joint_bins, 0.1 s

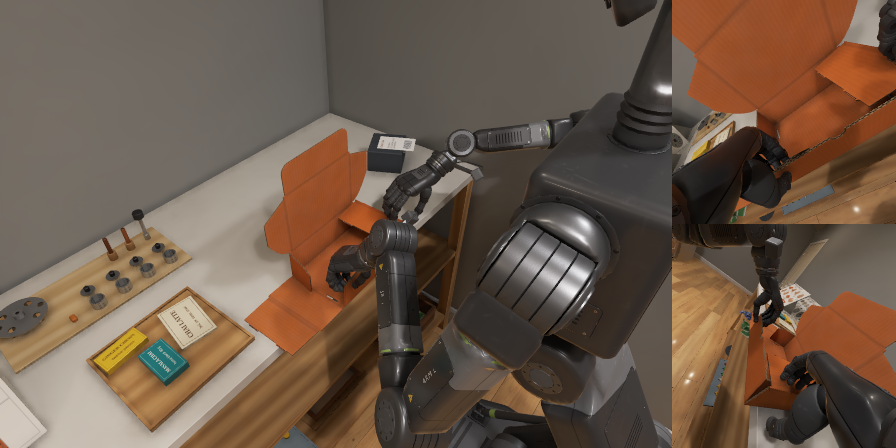R joints 33 55 -53 104 96 -39 -50, 414 -153 904, 14 28 -95, 34 89 31, 54, tips 15 13 124, 21 81 125, 4 82 126, -12 81 122, -27 83 109. L joints 12 16 -40 120 -6 -93 46, 383 91 884, 0 0 -100, -100 -8 0, 5, tips 14 -41 120, 21 -61 124, 3 -61 124, -13 -60 122, -27 -62 109. Torso joints 380. Base. Camera -68 613 1639, 53 -56 -64, -75 -66 -5

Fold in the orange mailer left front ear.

128 128 128 128 128 128 128 140 128 128 128 128 128 128 128 127 128 128 128 128 128 128 128 126 133 132 131 131 131 127 12 129 127 128 129 129 128 128 128 128 128 129 128 128 128 128 128 128 128 128
